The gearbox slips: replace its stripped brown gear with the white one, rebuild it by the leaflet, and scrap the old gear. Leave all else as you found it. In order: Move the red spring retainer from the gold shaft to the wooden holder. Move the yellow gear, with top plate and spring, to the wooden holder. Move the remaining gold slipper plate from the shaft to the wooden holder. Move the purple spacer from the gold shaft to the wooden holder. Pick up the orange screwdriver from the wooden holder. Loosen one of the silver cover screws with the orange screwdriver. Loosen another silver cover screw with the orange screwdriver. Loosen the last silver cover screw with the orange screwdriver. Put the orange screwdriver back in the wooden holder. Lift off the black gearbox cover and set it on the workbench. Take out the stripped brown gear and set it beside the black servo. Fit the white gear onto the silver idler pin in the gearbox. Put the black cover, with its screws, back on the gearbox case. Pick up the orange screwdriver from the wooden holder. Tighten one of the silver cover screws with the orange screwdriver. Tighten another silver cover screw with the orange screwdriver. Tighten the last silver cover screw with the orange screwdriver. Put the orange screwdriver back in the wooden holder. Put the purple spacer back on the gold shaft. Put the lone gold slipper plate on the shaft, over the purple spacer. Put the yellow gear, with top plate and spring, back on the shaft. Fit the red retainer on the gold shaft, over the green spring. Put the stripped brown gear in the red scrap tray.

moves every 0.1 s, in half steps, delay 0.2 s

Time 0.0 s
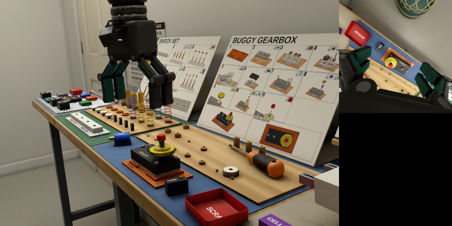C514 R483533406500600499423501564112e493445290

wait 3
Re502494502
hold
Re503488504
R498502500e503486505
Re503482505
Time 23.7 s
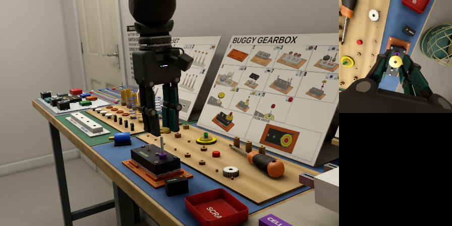C514 R492544418500600501415501447030e521416324

R517526603500438500500e494564569
R514522599502438500500e491564567
R514520599504438497500e487562566
R514528599504438497500e483568569
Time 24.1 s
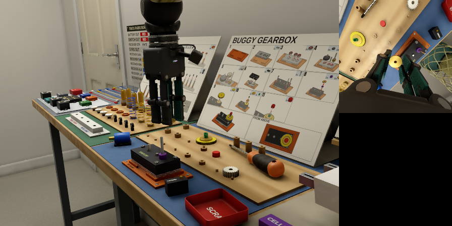C514 R496546437499600498443498418030e520425335

R515536595502440500500
R511554573502446500500
R506576542502458498500
R503578514504474497500e498556521
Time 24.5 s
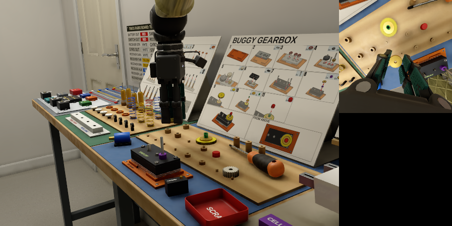C514 R499553458499600499485499401030e517440350

R500562502
R500538500
R500516500
hold
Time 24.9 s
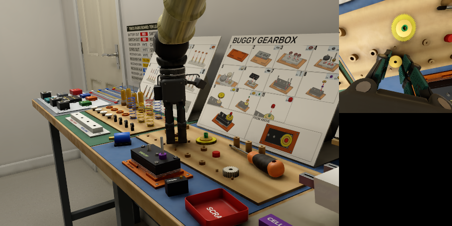C514 R499568461500600500501500400030e515452356

hold
hold
R498500500500500500510
R498500500
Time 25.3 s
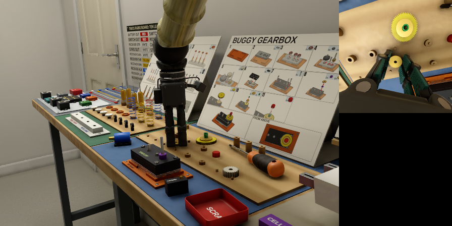C514 R499568461500600500501500400030e515452356

hold
hold
R500486500
R500464500
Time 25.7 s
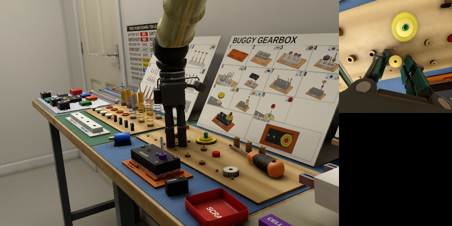C514 R499568461500600500501500400041e515452356

R497436496500504500500
R496416491500510500500e505450476
R494420471498530500500e511444463
R488446441498556502500e513438454
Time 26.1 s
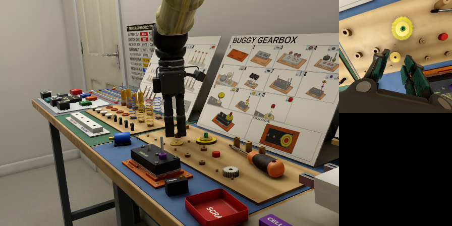C514 R499559461500600500499500400040e515447355

R482470420500572502500e514434448
R478480411500578500500e513436444
R477484409498580500500
R480486410498578502500
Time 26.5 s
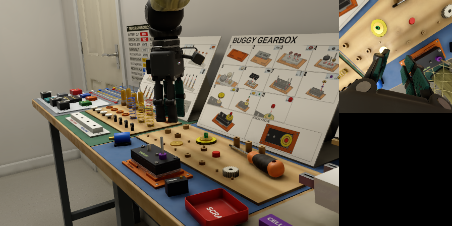C514 R496548448500600501458501409040e517434345

R479490408498568502500e503444446
R478494404498548500500e507456445
R482520422498526500500e507478464
R491556455e506512499
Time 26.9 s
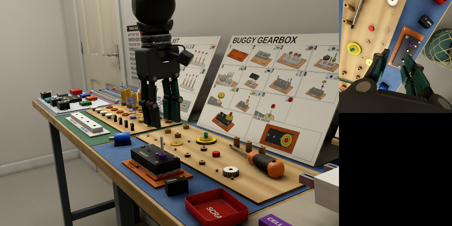C514 R492545428501600501418501443040e519420334

R496574482e506532519
R499560496e504532522
R498534498e503522516
R498510498500500500500e501508506
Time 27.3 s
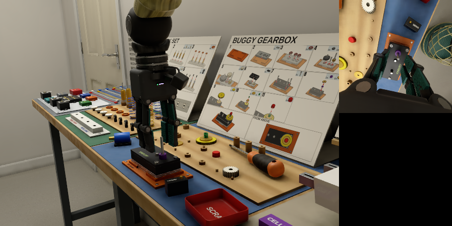C514 R490558419500600500414500449041e520422332

Re498500502
hold
hold
R500500500500500500469
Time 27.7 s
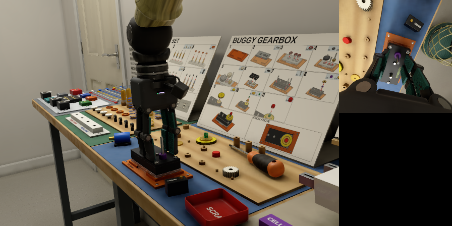C514 R490559419500600500414500449040e520423333

hold
hold
hold
hold
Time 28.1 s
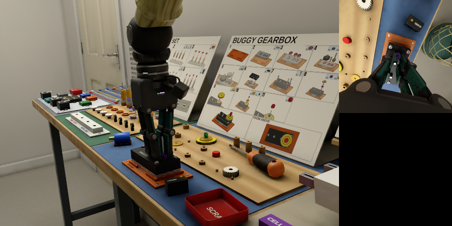C514 R490559419500600500414500449015e520423333

hold
R500486498
R500460498
R502432500
R507410503e498460462
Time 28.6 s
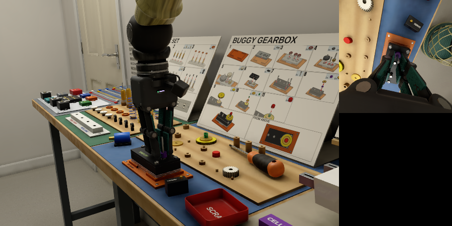C514 R490557419500600500414500449015e520422332

R532430506498508500500e507478464
R569480510498524500500e514506479
R597518515500536502500
R605532515500540500500
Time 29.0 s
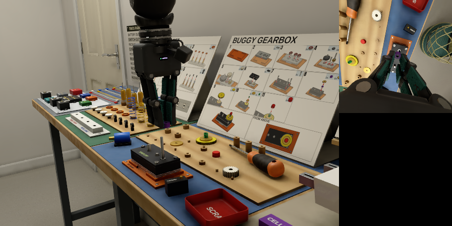C514 R495542420500600500412500453015e520415325

R603534514500540498500
R595534513502540498500e513536505
R576554511502536498500e515544511
R544580505502528500500e508548527
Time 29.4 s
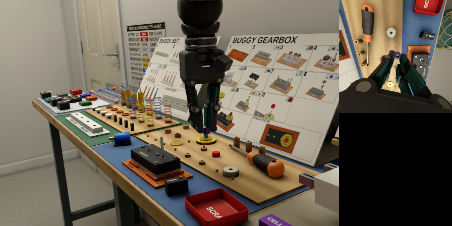C514 R517549423500600499402499480015e523421325

R515586503500518498500e502544532
R500566502
R496536503
R498514498502500500500
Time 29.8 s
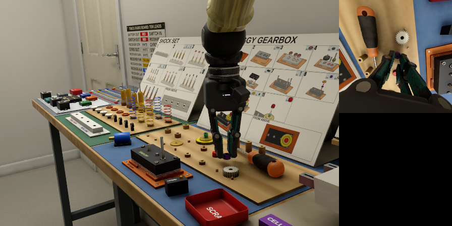C514 R525566424500600499400500499015e526433330

hold
hold
hold
hold
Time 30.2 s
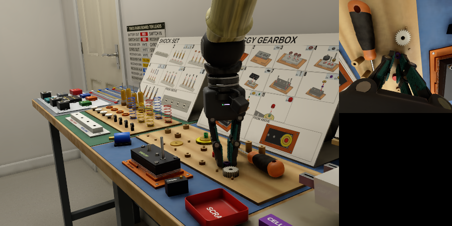C514 R525568424500600500400500499015e526434331

R498500500500500500513
hold
hold
hold
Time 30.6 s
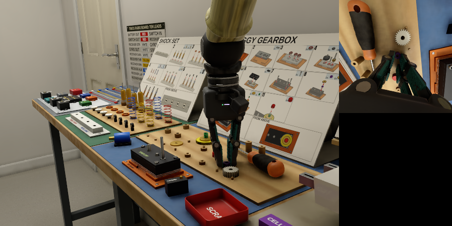C514 R525568424500600500400500499028e526434331

R500494500
R500472500
R498448500
R498440500
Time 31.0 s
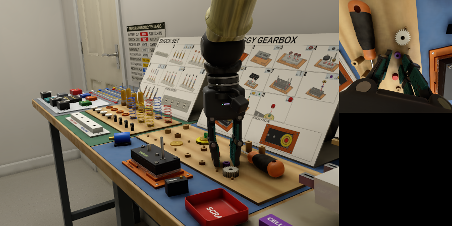C514 R525566424500600500400500499028e525432330

R498450500e499478484
R500472502
hold
hold
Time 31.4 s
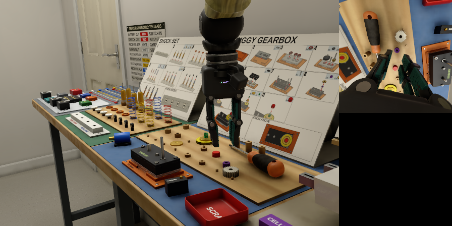C514 R525556424500600500400500499028e525427327

hold
hold
hold
R504498497500520500534
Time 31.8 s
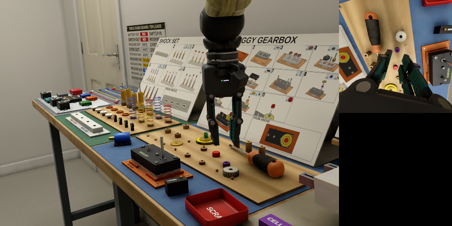C514 R525556424500600500400500499028e525427327

R507498494500544500500
R509496492500564500500e491482504
R512496489500574500500
R514496489500578500500
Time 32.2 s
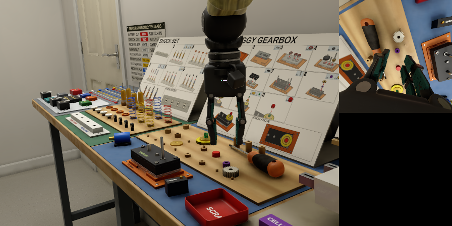C514 R526556423500600500402500520052e524425327

R514496491500582500500e482474512
R513496491500582500500e482476512
R512496489500580500500e480474514
R513496491500580500500e477472517
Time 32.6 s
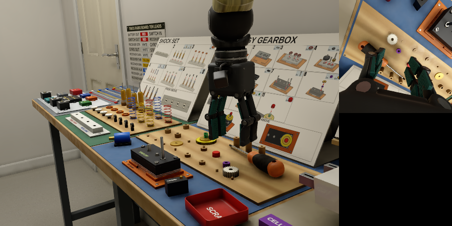C514 R529555421500600500431500572062e521420329

R514496491500580500500e477474517
R514496491500580500500e477476517
R514494489500582500500
R512496489500582500500
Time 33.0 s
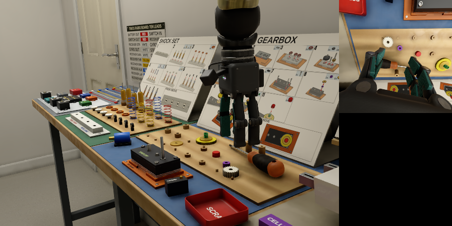C514 R532554419500600500484500599062e516414332

R512496489500580500500e472478524
R514496491500580500500e476482521
R514498489500580500500
R514498491500580500500
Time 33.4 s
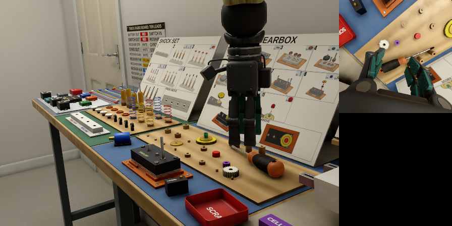C514 R536553417500600500551500586062e509408338

R514496489500580500500
R522494485500568500500e482488512
R529494480500554500500e496494501
R530504478500530500500
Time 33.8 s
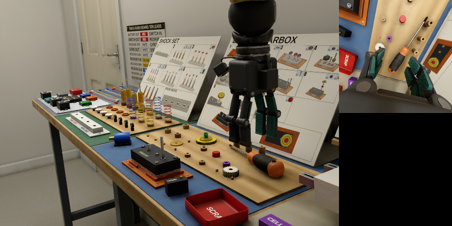C514 R539553415500600500587500550062e504405343

R527512480500510500500
R514512489
hold
R498500500
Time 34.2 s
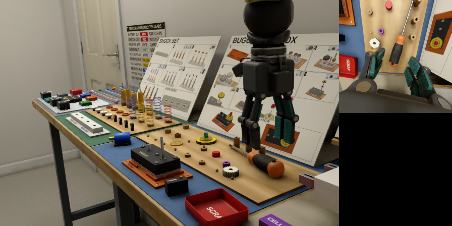C514 R545554410500600500595500532062e505405342

hold
hold
R500500500
hold
hold
